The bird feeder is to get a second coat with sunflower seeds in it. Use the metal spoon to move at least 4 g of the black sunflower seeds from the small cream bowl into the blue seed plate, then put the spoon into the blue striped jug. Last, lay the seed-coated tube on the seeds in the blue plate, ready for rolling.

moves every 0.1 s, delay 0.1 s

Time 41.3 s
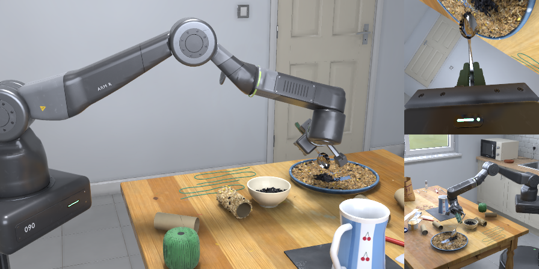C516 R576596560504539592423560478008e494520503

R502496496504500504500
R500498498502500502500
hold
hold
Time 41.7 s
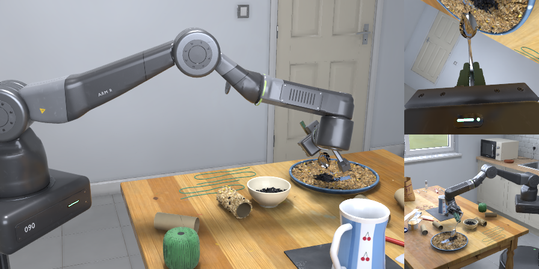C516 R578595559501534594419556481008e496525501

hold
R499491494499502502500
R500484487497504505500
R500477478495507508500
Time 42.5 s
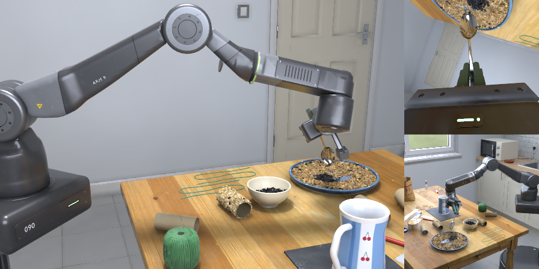C516 R578584546509543590410541490008e491510496

R501476453494514509500
R501478452494515509500
R501479451495515509500
R501480450496515508500
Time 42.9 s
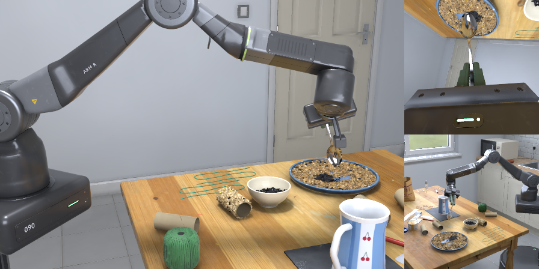C516 R579574525521553582404527507008e484497488

R501481448496516508500
R501482448496516507500
R501483449496516507500
R502483449496517507500
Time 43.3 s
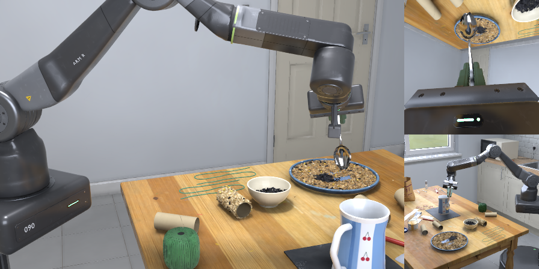C516 R579566503532560573405516529008e478489481

R501484448497517506500
R501485448497517505500
R501486448497517505500
R501487450498517505500
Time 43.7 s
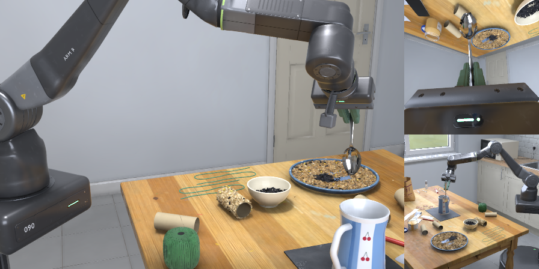C516 R579560480543567560415509551008e472483474

R501488451499518505500
R500490452499518505500
R500492455498517504500
R500495462499516504500
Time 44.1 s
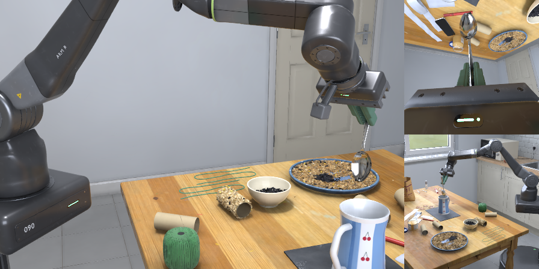C516 R580555458552572546431504572008e469481469

R500497470500514504500
R500501479500510503500
R499504487499505502500
R499503494500502501500
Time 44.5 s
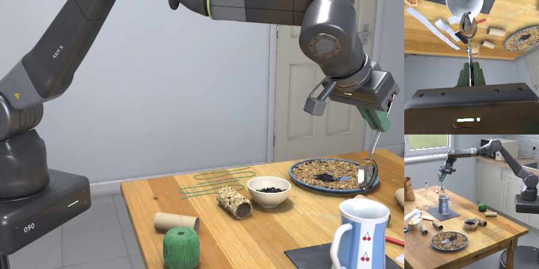C516 R580554445556575535446501584008e468481466

R499500498500501500500
hold
hold
hold
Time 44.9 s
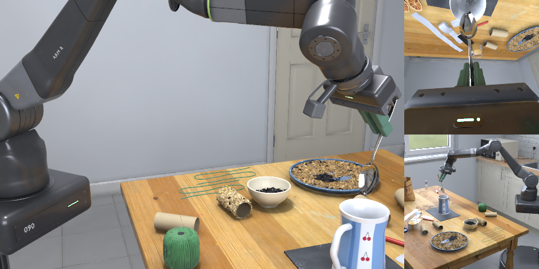C516 R580555443556576533448500586008e468481465

hold
R498509500
R497520500
R497529500501500499500
R497533500
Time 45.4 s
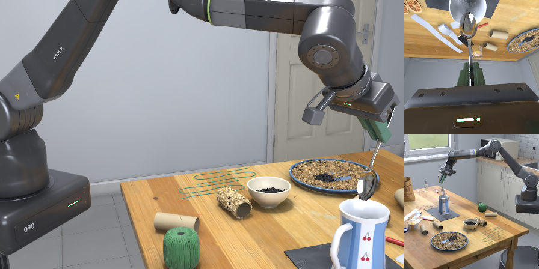C516 R579559443556576533448500586008e469482465

R496535499
R496535499
R496535499
R496536499
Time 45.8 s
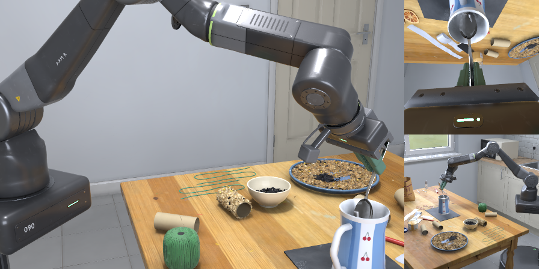C516 R578575443556575534448500586008e472487463

R496535498
R496533498
R496526498
R496520499
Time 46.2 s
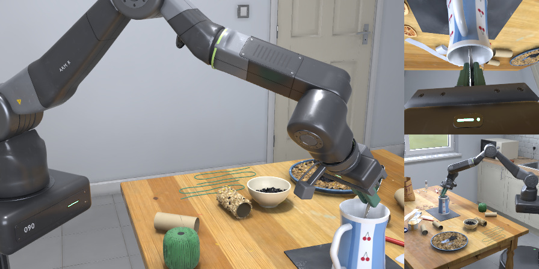C516 R577590442556575534448500585008e476493460

R497514499500500501500
R498510499500500501510
R499505499
hold
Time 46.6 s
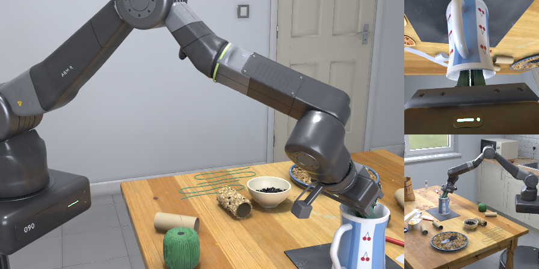C516 R576598441556576534448500585008e478497459

hold
hold
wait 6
R494489498
R489479495499499500500
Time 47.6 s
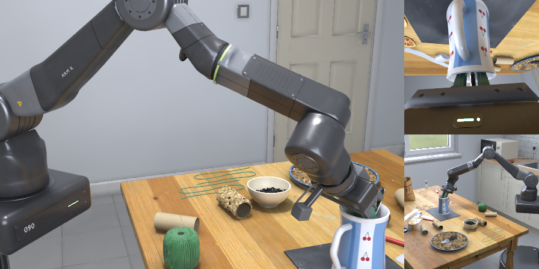C516 R576598441556576534448500585018e477496459

R483473494497498500500
R479474499494495501500
R473478514488490502500
R467485528482486503500
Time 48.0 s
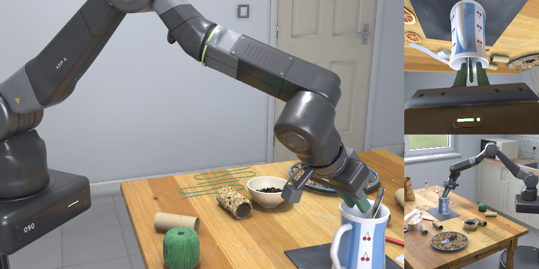C516 R570588440554578532445503583018e472488460

R464492538480485503500
R465497541480485503500
R466501543481486503500
R467503544482487503540
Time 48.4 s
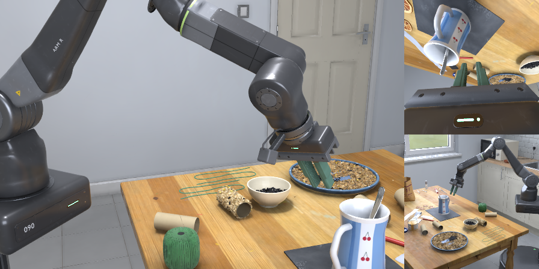C516 R554584457543588518426523563018e461472478

R468504544483487503500
R469505543484487503500
R470507543484487503500
R470508543484488503500
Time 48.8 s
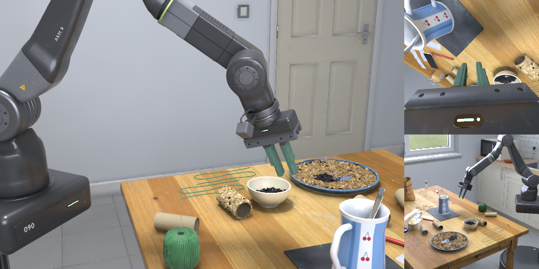C516 R543586474538593505416532543018e456467490

R470508544484488503500
R471509544484487502500
R472511543483487502500
R472512542483487502500
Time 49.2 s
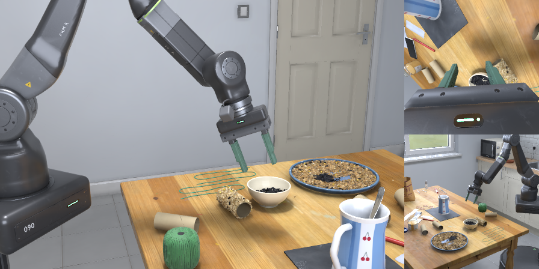C516 R529591496534593486408535515058e452465508

R473513542483487502500
R474514542483487503500
R475517542482486503500
R477519540482485503500
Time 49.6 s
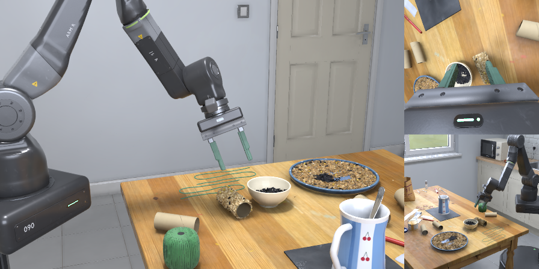C516 R519596513534590471406532491058e451467519

R481520533482486503500
R486520524484488503500
R493518513490492502500
R498515505495496501500
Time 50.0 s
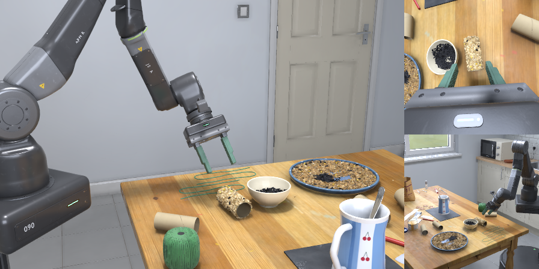C516 R512605528537581455409521464058e453476537

R499509501
R499503500500499500500
hold
hold
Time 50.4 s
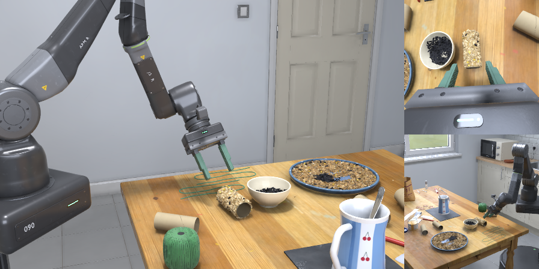C516 R511610530538579452411519459058e455480541

hold
hold
R500500499
R501500499
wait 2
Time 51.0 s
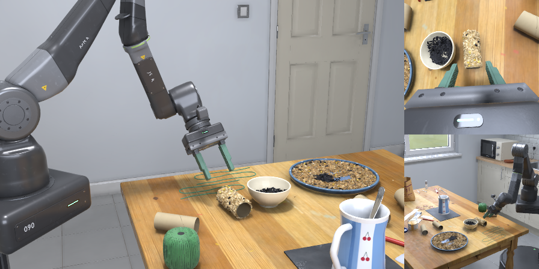C516 R511610530538579453411519459058e455480540

hold
R502507496
R505516492500501500500
R508523489
R509526487
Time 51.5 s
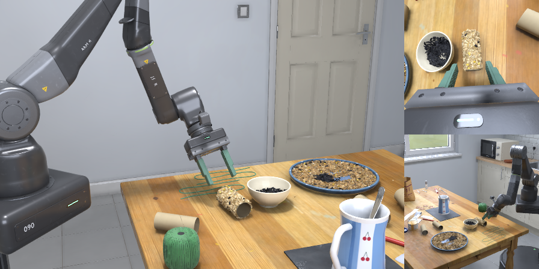C516 R514616527538579452410519460058e460485540

R508523486
R508517487501500499500
R507511488
R506509490
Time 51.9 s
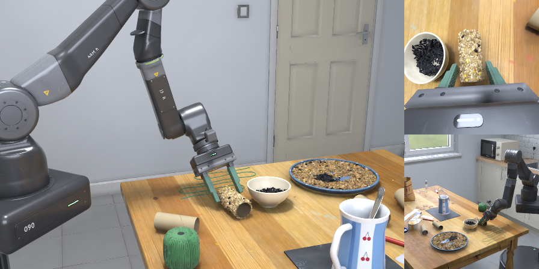C516 R517624522538579453410519460058e467491538

R503505494500500500500
hold
hold
R499499500500500500497
hold
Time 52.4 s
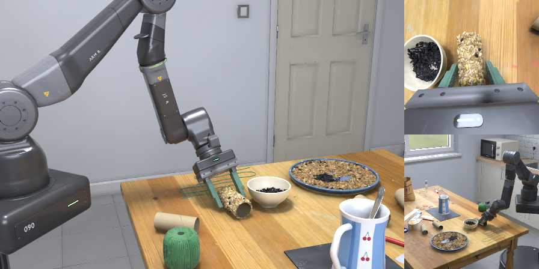C516 R518626520538579453410519460058e470493536

hold
R499499499500500500497
hold
R499499499500500500497
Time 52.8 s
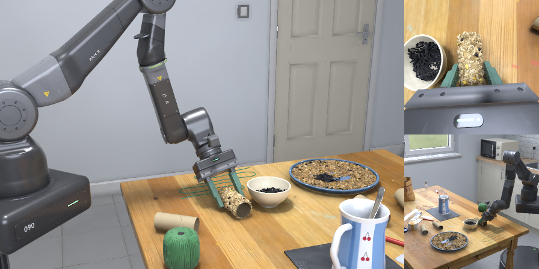C516 R518626520538579453410519460052e470493536

hold
R500499500500500500497
hold
hold
